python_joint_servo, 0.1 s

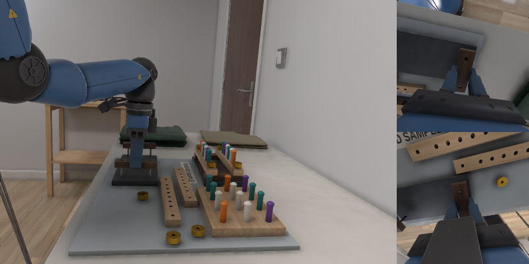R joints -41 12 86 1 -99 58, 402 69 850, -2 1 -100, -28 -96 0, 29. L joints 7 4 97 0 -101 -23, 457 262 851, 0 0 -100, 27 96 0, 29. Torso joints 745. Base. Camera 231 -641 1067, 43 89 -18, 90 -42 7
right.servo_j([-0.714, 0.213, 1.508, 0.021, -1.733, 1.004])
right.gripper.move(0.029)
left.servo_j([0.122, 0.064, 1.699, 0.000, -1.759, -0.398])
left.gripper.move(0.029)
torso.move(0.745)
base.move(0.000, 0.000, 0.000)

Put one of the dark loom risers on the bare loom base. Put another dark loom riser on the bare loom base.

right.servo_j([-0.714, 0.212, 1.510, 0.021, -1.734, 1.005])
right.gripper.move(0.000)
left.servo_j([0.118, 0.069, 1.689, -0.002, -1.759, -0.395])
left.gripper.move(0.000)
